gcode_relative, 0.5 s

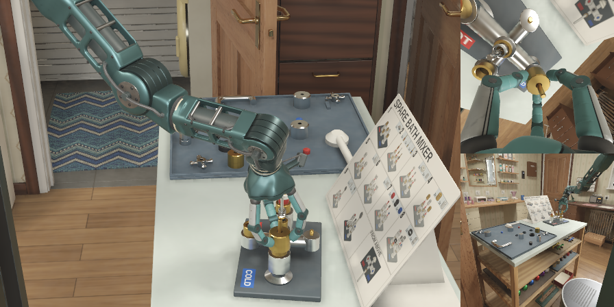R 538 -241 118, 19 -11 -98, 14 -98 14, 35, tips 0 -26 152, 23 13 153, -22 13 151. Base. Camera 390 -1432 956, 4 87 -48, 100 -5 -1

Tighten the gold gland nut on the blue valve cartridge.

G91 G1 X0.3 Y-0.2 Z-0.4 A12.4 B0.6 C-56.2 S20.5
M100 (thumb) 0.0 -4.1 1.6
M100 (index) 5.0 3.0 3.1
M100 (middle) -5.9 3.9 3.7
